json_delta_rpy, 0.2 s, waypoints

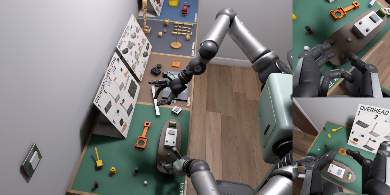R 573 -93 326, 65 30 -70, 42 -91 0, 24, tips 0 -22 144, 23 99 132, 0 20 146, -23 102 129. L 465 86 95, 42 -48 -77, -69 -72 7, 31, tips 0 25 145, 23 -35 146, 0 -23 146, -23 22 98. Base. Camera 491 733 1188, 11 -69 -72, -98 -17 1

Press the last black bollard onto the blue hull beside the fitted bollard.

{"right": {"position": {"x": 0.5, "y": 0.1, "z": -0.4}, "thumb": {"thumb_x": 0.0, "thumb_y": -0.4, "thumb_z": 0.4}, "index": {"index_x": 0.0, "index_y": 3.4, "index_z": -3.3}, "middle": {"middle_x": 0.0, "middle_y": 0.1, "middle_z": -0.1}, "ring": {"ring_x": 0.0, "ring_y": -0.6, "ring_z": 0.7}}, "left": {"position": {"x": -7.2, "y": -5.4, "z": -2.8}, "rotation": {"roll": 0.0, "pitch": 0.1, "yaw": 0.0}, "thumb": {"thumb_x": 0.0, "thumb_y": 0.3, "thumb_z": 0.1}, "index": {"index_x": 0.0, "index_y": -0.5, "index_z": 0.1}, "middle": {"middle_x": 0.0, "middle_y": 0.1, "middle_z": 0.1}, "ring": {"ring_x": 0.0, "ring_y": 0.0, "ring_z": -0.2}}}
